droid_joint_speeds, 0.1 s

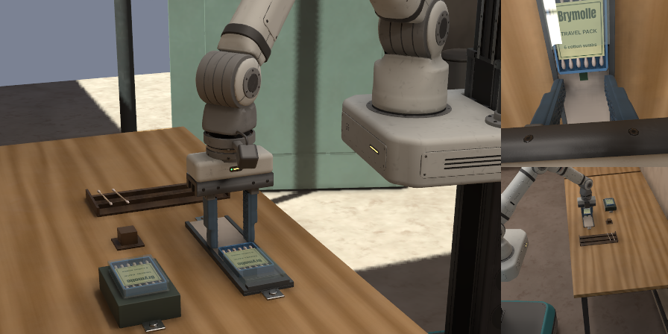R joints -44 48 85 0 47 -55, 501 431 22, 0 0 -100, 99 16 0, 43. Torso joints 484. Camera 701 1487 487, -20 -93 -32, -98 21 0

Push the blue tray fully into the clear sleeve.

[0.00, 0.00, 0.00, 0.00, 0.00, 0.00, 0.66, 0.000]
